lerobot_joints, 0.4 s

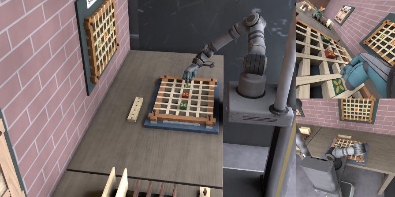R joints 97 57 56 115 16 39 -109, 395 -136 58, 16 29 -94, 70 64 32, 0, tips 18 37 67, 15 39 104, 5 37 63. Torso joints 588. Base. Camera 284 1618 1072, 16 -83 -54, -98 -18 -2
{"j1.pos": 97.4, "j2.pos": 57.5, "j3.pos": 55.6, "j4.pos": 115.3, "j5.pos": 16.2, "j6.pos": 39.0, "j7.pos": -108.8, "grip.pos": 0, "thumb_x.pos": 17.8, "thumb_y.pos": 36.8, "thumb_z.pos": 67.4, "index_x.pos": 14.7, "index_y.pos": 38.9, "index_z.pos": 103.9, "middle_x.pos": 5.2, "middle_y.pos": 36.7, "middle_z.pos": 62.5, "t1.pos": 587.8, "forward.pos": 0.0, "left.pos": 0.0, "turn_left.pos": 0.0}

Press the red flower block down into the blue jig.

{"j1.pos": 87.0, "j2.pos": 58.4, "j3.pos": 56.7, "j4.pos": 118.4, "j5.pos": 12.9, "j6.pos": 38.5, "j7.pos": -108.8, "grip.pos": 0, "thumb_x.pos": 18.6, "thumb_y.pos": 37.3, "thumb_z.pos": 67.5, "index_x.pos": 14.4, "index_y.pos": 39.6, "index_z.pos": 104.1, "middle_x.pos": 5.4, "middle_y.pos": 36.6, "middle_z.pos": 62.7, "t1.pos": 587.9, "forward.pos": 0.0, "left.pos": -0.1, "turn_left.pos": 0.0}
